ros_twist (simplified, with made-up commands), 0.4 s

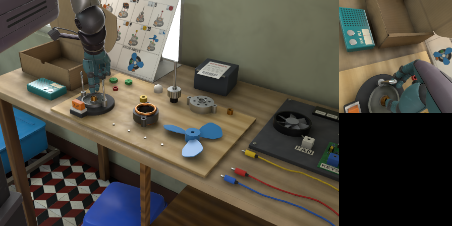R 496 8 55, -26 -10 -96, 91 30 -28, 30, tips 15 23 124, 23 68 125, 5 69 125, -10 40 66, -21 39 60. Base. Camera -455 -411 583, 84 16 -51, 20 -98 3

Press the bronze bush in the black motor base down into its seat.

twist: {linear: {x: -0.030, y: -0.012, z: 0.005}, angular: {x: 0.00, y: -0.25, z: 0.00}}
gripper: {position: 0.036}
thumb: {thumb_x: 0.000, thumb_y: 0.000, thumb_z: 0.000}
index: {index_x: 0.000, index_y: 0.000, index_z: 0.000}
middle: {middle_x: 0.000, middle_y: 0.000, middle_z: 0.000}
ring: {ring_x: 0.000, ring_y: 0.000, ring_z: 0.000}
little: {little_x: 0.000, little_y: 0.000, little_z: 0.000}
cmd_vel: {linear: {x: 0.000, y: 0.000}, angular: {z: 0.000}}
